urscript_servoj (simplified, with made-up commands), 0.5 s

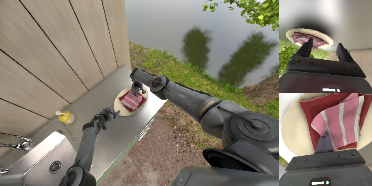R joints 60 20 -113 14 -50 32 100, 559 -388 39, 0 18 -98, 2 98 18, 4. L joints 53 -10 -97 23 -21 14 52, 578 -148 70, 26 -66 -71, 93 36 0, 81. Torso joints 709. Base. Camera 205 -49 916, 34 -37 -87, -74 -67 0
right: servoj([1.0518, 0.3492, -1.9762, 0.2480, -0.8728, 0.5564, 1.7397])
right: rq_move(245)
left: servoj([0.9208, -0.1787, -1.6873, 0.4052, -0.3602, 0.2461, 0.9132])
left: rq_move(36)
set_torso([0.709])
set_base([0.000, 0.000, 0.0000])

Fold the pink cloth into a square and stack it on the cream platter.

right: servoj([1.0515, 0.3472, -1.9862, 0.2462, -0.8651, 0.5605, 1.7510])
right: rq_move(239)
left: servoj([0.9212, -0.1773, -1.6865, 0.4075, -0.3602, 0.2450, 0.9132])
set_base([0.000, 0.000, 0.0001])
